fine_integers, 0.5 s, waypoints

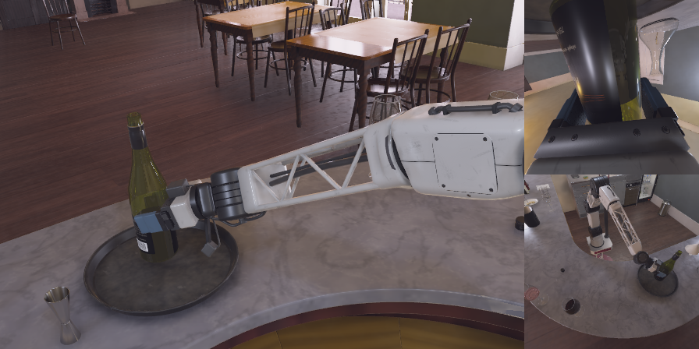R 943 292 1191, 65 71 -28, -73 68 0, 79. Camera 76 517 1709, 78 -43 -46, -51 -86 -6
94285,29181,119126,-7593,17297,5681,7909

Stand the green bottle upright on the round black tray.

94258,29164,117740,-7582,17261,5693,6907
